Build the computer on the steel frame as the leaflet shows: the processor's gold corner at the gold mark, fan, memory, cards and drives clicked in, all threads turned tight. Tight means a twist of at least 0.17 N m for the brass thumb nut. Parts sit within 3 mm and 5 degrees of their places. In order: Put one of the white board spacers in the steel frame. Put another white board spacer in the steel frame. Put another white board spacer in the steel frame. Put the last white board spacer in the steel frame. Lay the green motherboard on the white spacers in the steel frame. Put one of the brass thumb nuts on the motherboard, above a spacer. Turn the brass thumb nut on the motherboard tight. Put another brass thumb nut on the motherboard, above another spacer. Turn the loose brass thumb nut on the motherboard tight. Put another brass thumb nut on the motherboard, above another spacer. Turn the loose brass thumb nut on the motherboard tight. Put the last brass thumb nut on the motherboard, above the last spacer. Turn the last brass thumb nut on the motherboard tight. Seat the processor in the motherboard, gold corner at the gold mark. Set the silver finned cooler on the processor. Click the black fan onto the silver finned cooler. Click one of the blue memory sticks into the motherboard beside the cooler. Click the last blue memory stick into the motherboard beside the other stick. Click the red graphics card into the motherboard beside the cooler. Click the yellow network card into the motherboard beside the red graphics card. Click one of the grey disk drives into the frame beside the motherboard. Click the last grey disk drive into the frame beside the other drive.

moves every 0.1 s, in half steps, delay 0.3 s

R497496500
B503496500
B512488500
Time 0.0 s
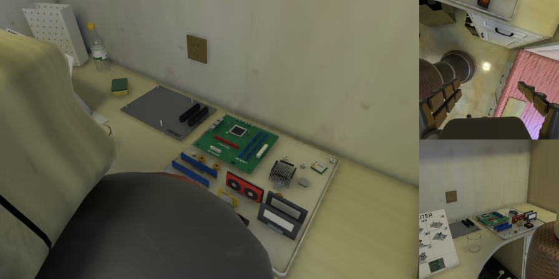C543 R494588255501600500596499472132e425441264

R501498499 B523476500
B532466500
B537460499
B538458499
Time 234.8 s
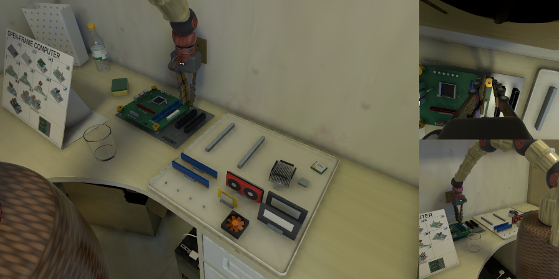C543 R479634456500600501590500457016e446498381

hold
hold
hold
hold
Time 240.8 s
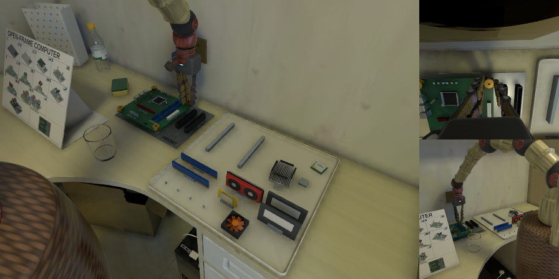C543 R479635457500600501582501443022e446499381

hold
R499496496500502500500
R499496496500510500500
R499496496500514500500
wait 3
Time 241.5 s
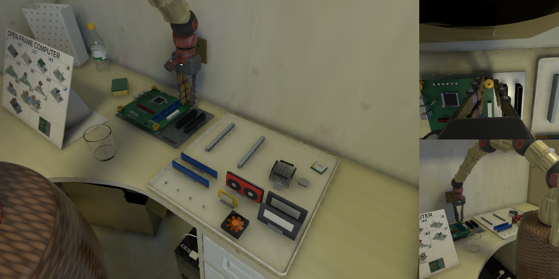C543 R479635457500600501580501440022e446498381

R499496496500512500500
R499496496500522500500
R499496496500518500500
hold
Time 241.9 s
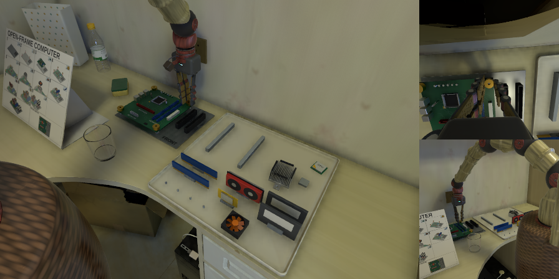C543 R479635457500600501578501437022e446498381

hold
R499496496500502500510
R499496496500502500506
hold
hold
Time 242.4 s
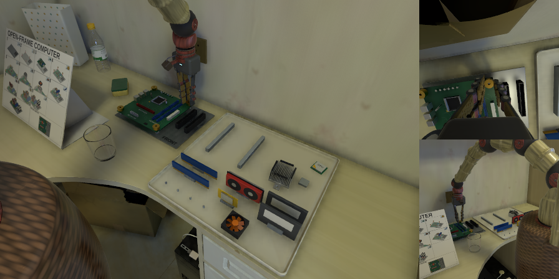C543 R479635457500600501573501432022e446498381

hold
hold
hold
hold
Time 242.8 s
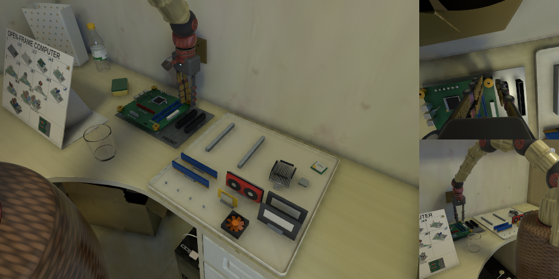C543 R479635456500600501572501431028e446498381

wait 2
R501476499
R506456495500498500514
R526446479500492500500
R549454456499484501500
R578470440500476500500
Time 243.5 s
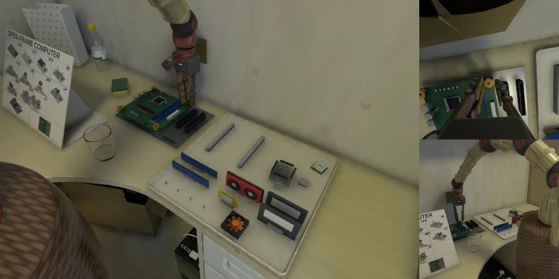C543 R479632456500600501573501431028e445495380

R594484431500468500500
R600496423499462501500
R600494423499460501500
R599494421500456500500
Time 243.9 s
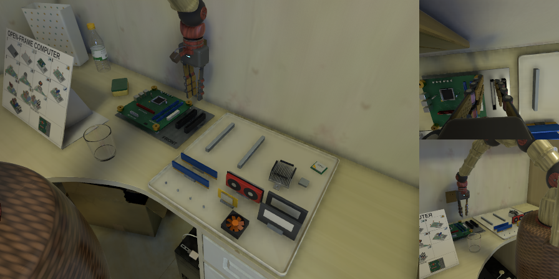C543 R491625447500600501581501442032e453489373

R597492422500452500500
R598492424499450499500
R598494424500450497500
R598494424500450497500
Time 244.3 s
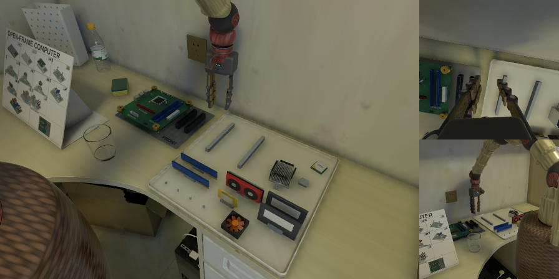C543 R513624431499600501595501469042e465489364

R598492424499450499500
R600492425499450499500
R598494424501450499500
R598494424501452499500
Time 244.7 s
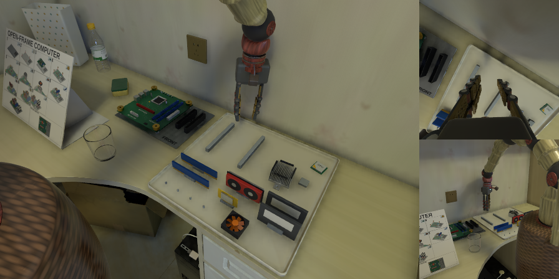C543 R534624415499600501600501505042e476491355

R597492425500454497500
R596492427500458497500
R591492428499462499500
R582492436499470499500
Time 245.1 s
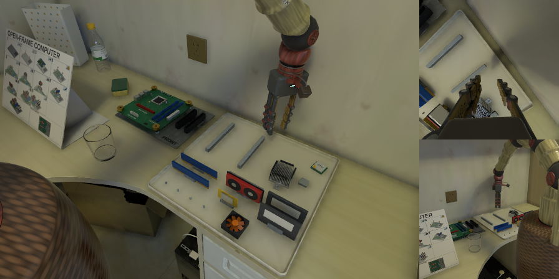C543 R556623400499600501592501539042e487495346

R571496444500476497500
R554506456500482497500
R540516466500486497500
R521526481
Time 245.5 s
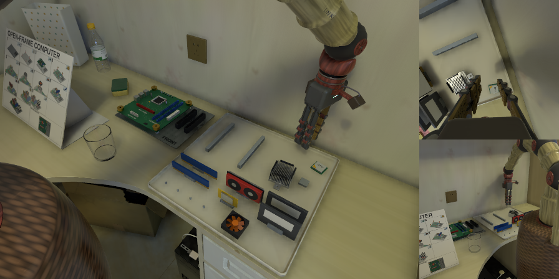C543 R575622386499600500579501561042e496503339

R506524492500496500500
R500512497
hold
hold
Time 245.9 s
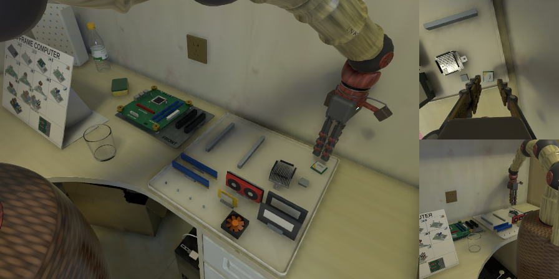C543 R583627380500600500574500567042e499510337

R496496498
hold
hold
R496496501
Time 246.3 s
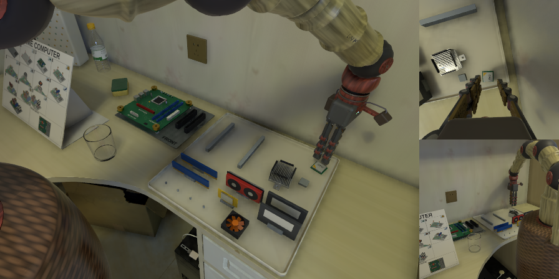C543 R583628380499600500573500568042e499510336

R493496501
hold
hold
hold
hold
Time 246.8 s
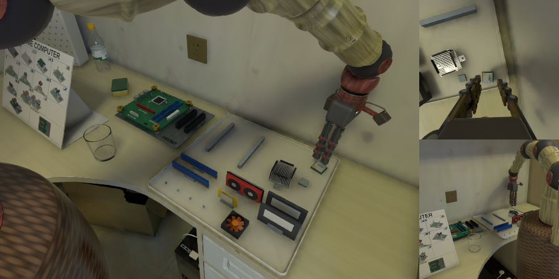C543 R582628380499600500573500568042e499510337

hold
hold
hold
hold
R497494497
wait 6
R495510494
R493528493500502497500
R492544494
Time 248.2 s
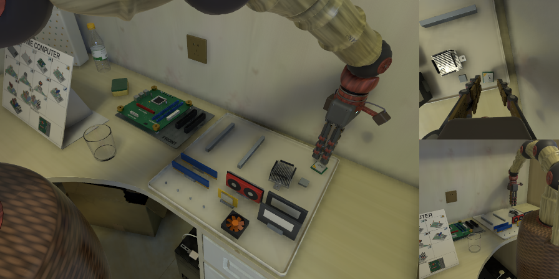C543 R582628380499600500573500568042e499510337

R496546498
R496538498
R499522499500500500486
R497508497
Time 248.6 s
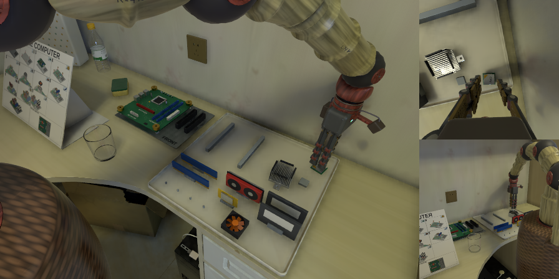C543 R582635379500600500574500567042e500513337

hold
R496496498
hold
hold
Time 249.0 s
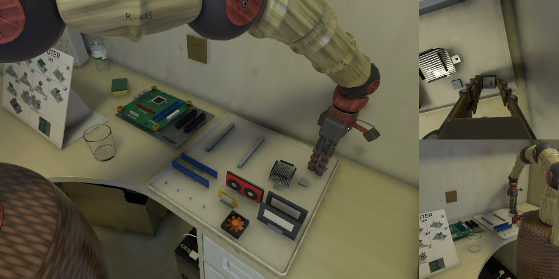C543 R582640379500600500574500567041e500518337

hold
hold
hold
R494476500
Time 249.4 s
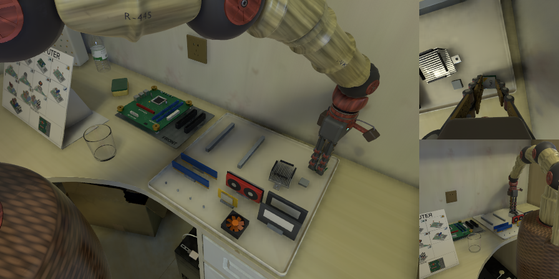C543 R582640379500600500574500567031e500518337

R488456505
R465444521
R435454535500498500500
R410468552500496500500
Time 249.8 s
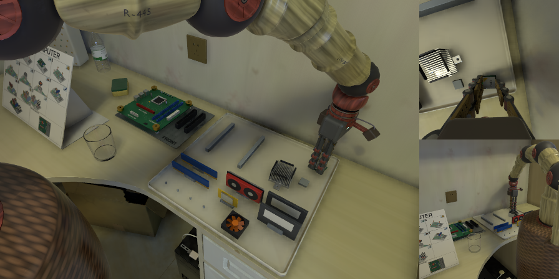C543 R581637380501600500574500567031e499514337

R395480563
R389488568499496501500
R389488568499494501500
R391486567501494501500
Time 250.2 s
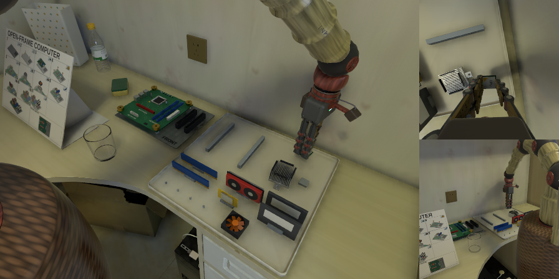C543 R564630390501600500573499568031e491500343

R389486566501496501500
R389486566501496501500
R388488567500494503500
R389488568500494503500
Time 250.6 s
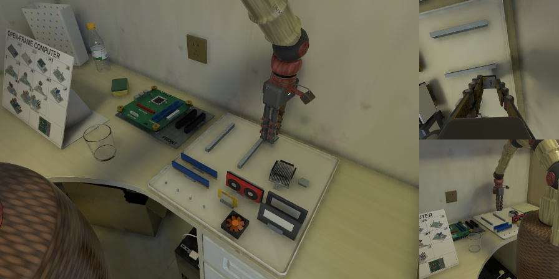C543 R542628405501600500570499571031e479492352

R389488568501494501500
R391486567500494500500
R391486567500494500500
R391486567501494501500
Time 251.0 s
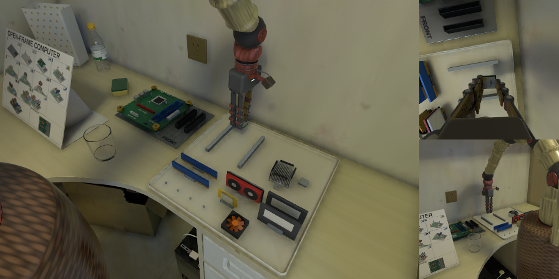C543 R519627419500600500567500574031e467487360

R391488567501494501500
R389486568501494501500
R389488568
R391488567501496501500
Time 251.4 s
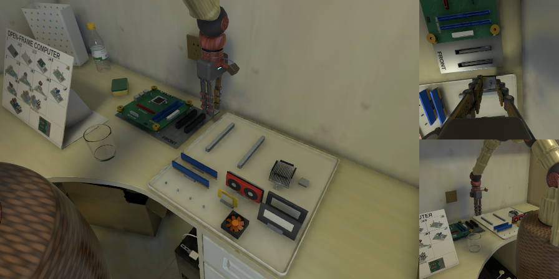C543 R496625434501600500564500577031e454484368

R391488567500494500500
R393486567500494500500
R396488564
R408500554500498503500
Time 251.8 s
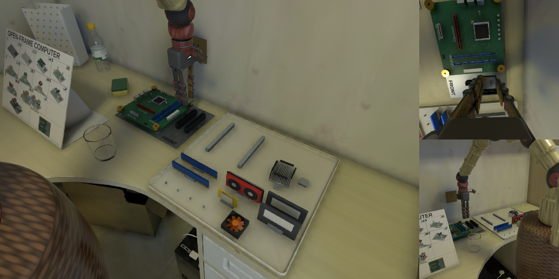C543 R473623448501600500561500579031e441484375

R424512547501496501500
R449530530
R471542518
R488542505
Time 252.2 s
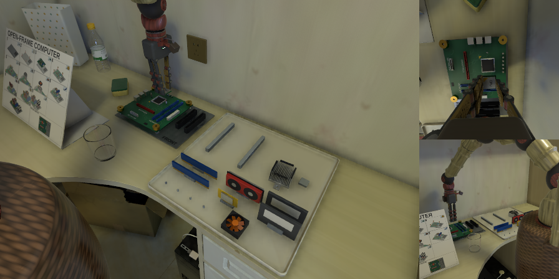C543 R455623459501600499560501580031e432487380

R497530500501500501500
R502514496
hold
hold
